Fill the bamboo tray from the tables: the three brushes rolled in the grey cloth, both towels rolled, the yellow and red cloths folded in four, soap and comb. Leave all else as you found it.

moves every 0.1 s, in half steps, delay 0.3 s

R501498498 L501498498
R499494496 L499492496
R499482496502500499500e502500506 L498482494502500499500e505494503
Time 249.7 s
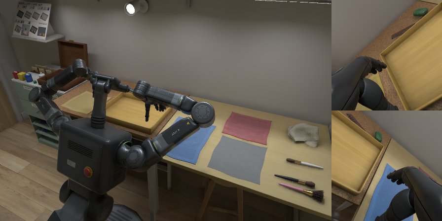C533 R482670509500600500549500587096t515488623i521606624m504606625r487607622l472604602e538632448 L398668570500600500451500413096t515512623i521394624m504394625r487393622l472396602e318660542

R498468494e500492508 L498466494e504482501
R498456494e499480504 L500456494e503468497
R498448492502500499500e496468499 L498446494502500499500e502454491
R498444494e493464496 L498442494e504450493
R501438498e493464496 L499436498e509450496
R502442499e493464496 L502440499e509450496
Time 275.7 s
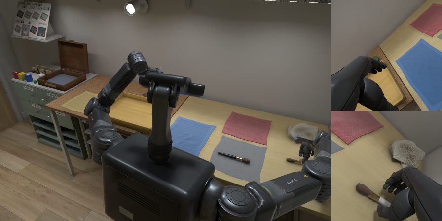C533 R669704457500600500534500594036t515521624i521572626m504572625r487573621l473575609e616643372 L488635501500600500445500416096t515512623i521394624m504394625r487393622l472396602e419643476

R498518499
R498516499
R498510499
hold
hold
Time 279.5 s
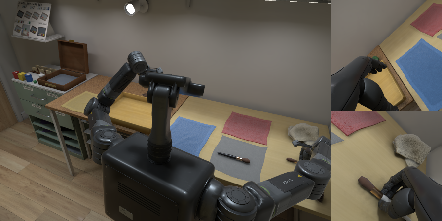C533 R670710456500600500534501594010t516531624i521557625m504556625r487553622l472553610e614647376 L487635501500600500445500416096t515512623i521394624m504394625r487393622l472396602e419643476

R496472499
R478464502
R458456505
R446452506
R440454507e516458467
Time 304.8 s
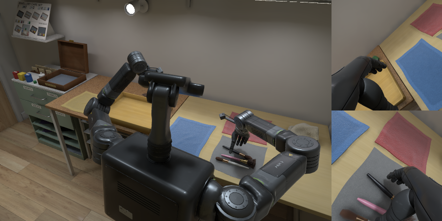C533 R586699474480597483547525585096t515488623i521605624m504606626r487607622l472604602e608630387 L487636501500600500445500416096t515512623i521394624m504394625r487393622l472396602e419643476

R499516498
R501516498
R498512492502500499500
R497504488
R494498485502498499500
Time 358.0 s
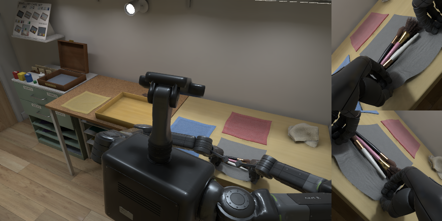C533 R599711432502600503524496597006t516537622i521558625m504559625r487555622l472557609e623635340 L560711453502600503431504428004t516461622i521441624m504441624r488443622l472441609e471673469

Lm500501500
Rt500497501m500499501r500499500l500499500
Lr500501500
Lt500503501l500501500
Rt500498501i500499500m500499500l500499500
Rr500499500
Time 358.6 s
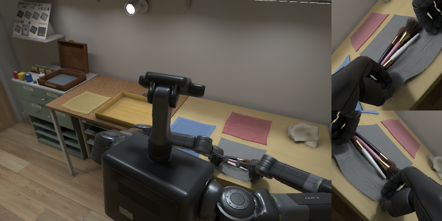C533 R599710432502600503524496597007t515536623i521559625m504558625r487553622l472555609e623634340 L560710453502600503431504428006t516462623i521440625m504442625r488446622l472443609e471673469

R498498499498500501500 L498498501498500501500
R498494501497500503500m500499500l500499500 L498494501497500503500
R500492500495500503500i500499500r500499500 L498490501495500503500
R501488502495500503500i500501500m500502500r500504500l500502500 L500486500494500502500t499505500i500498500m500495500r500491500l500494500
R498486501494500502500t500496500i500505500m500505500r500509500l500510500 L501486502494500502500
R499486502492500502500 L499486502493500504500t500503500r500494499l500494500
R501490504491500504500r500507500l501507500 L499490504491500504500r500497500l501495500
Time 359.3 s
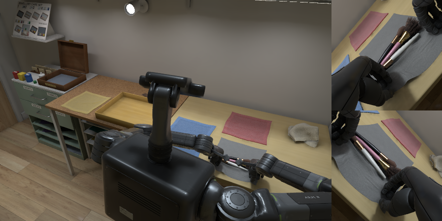C533 R599710432500600501524499597007t515535624i521558625m504557625r487552622l472554609e623634341 L560710453500600501431501428009t516465624i521440625m504442625r488446622l472444609e471673469

R504494507489500505500l500503500 L502494506489500505500r500499500
R502498508487500507500m500501500 L502498508487500505500
R503496510487500507500l500501500 L504498509487500507500
R502500506491500504500e497488521 L502500508491500504500
R499504502 L501506502
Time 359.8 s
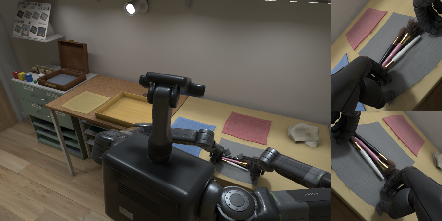C533 R599708433497600493524507597016t515531624i521563625m504562625r487562621l472564609e623630344 L560708454496600493431492428016t515469624i521438625m504437625r487437622l473435609e472671469

R498508501 L496510501
R498510499 L496510499
R498508499 L498506501
hold
hold
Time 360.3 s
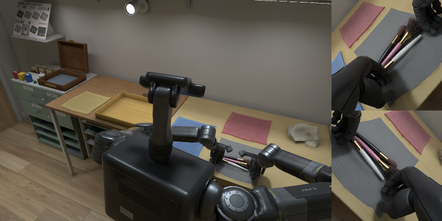C533 R600709434494599488523513596016t515531624i521563625m504563625r487562622l473565609e623629347 L561709455494599488431487428016t515469624i521438625m504437625r488437622l473435609e473672469

hold
Ri501500500
hold
R497500497 L495498497
R494500493 L492498492
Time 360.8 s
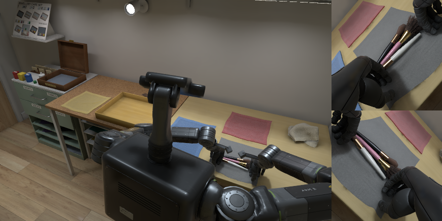C533 R600710434494599488523513596016t515531624i521562625m504562625r487562622l473565609e623630347 L561710455494599488431487428016t515469624i521438625m504437625r488437622l473435609e473672469

R491500488 L490498486
R490500484500498500500m499501500 L490498484
R489500482 L489498482500498500500
R489500482 L489498482
R490500484m500500501 L490498484e500498500
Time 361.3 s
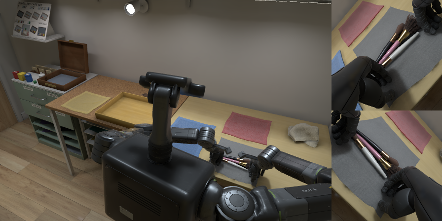C533 R599710433494599488523513596016t515531624i521562625m504562625r487562622l473565609e623630346 L560710454494599488431487428016t515469624i521438625m504437625r488437622l473435609e472672469

R490500484498498501500i499501500 L490498484
R490500484 L490498484500498500500
R489500482 L490498484
R489500482 L490498484
R490500484i500499500 L490498484
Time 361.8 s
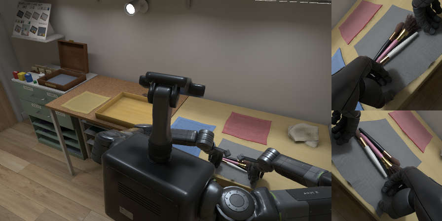C533 R597710429494599488522513597016t515531624i521563625m504562625r487562622l473565609e623630343 L558710449494599488432487427016t515469624i521438625m504437625r488437622l473435609e472673468

R490500484500498500500 L487498483
R490500484 L489498482500498500500
R489500482 L489500482
R490500484m501501500 L490500484
R490500486 L490498486
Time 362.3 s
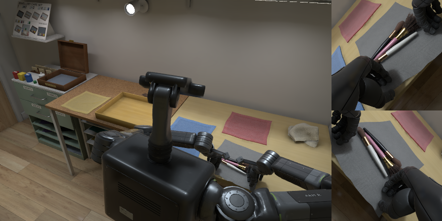C533 R595710426494599488521513597016t515531624i520562625m504562625r487562622l473565609e623631341 L556710446494599488433487427016t515469624i521438625m504437625r488437622l473435609e472674468

hold
hold
Ri501500500m500501501 L498498499
hold
Lm500501501
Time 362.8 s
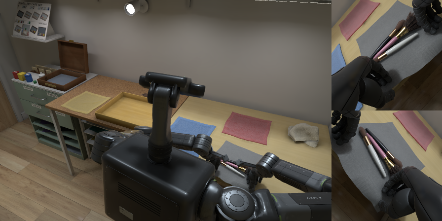C533 R593710423494599488521513597016t515531624i520562625m505562625r487562622l473565609e623631338 L554710443494599488433487427016t515469624i521438625m504437625r488437622l473435609e472675467

Rm499501501
hold
L501496502
L503492503m500499500
Rm500502501 L505488505
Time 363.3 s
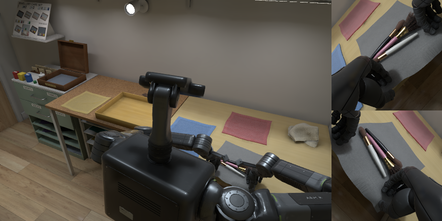C533 R593710423494599488521513597016t515531624i521562625m504562625r487562622l473565609e623631338 L554710443494599488433487427015t515469624i521438625m504438626r488437622l473435609e472675467

L507488504
L511492512
L516496521
L520496530
L521498532
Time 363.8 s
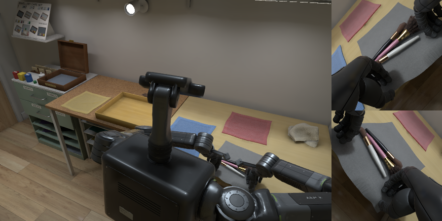C533 R593710423494599488521513597016t515531624i521562625m504562625r487562622l473565609e623631338 L555708444494599488433487427016t515469624i521438625m504437626r488437622l473435609e473674467

L514500523e505490503
L504506509e501494502
L498508501
L498512499
Rm500502501
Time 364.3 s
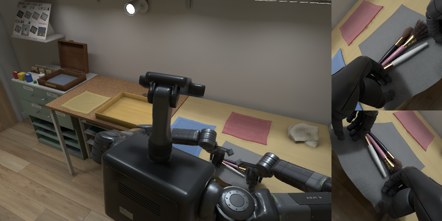C533 R593710423494599488521513597016t515531624i521562625m504562625r487562622l473565609e623631338 L560708450494599488433487427016t515469624i521438625m504437626r487437622l473435609e474672468

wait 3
R499502498 Li501499501
L494500493
R499502496m500503501 L489500490
L486502487
R497502497i499500500 L486502487i500499500
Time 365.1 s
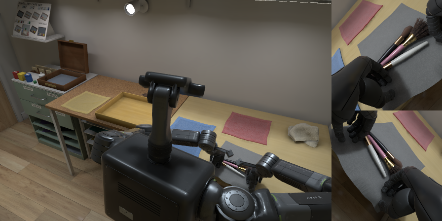C533 R593710423494599488521513597016t515531624i521562625m504562625r487562622l473565609e623631338 L560710450494599488433487427015t515469624i521438625m504438625r488437622l473435609e474673468

R497502497 L488502485
Rm500502501 L488502485
R497502495 L486502485
Ri500501500 L486502485
Rm500501501 L486502485i499500500
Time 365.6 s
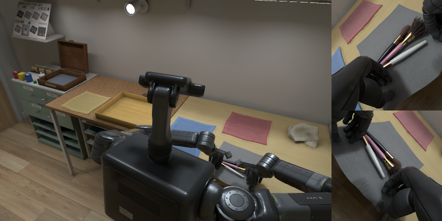C533 R593710423494599488521513597016t515531624i521562625m504563625r487562622l473565609e623631338 L558710447494599488433487426016t515469624i521438625m504438625r488437622l473435609e473673468

R497502497 L488502485
R497502495 L486502487
L486502487
hold
hold
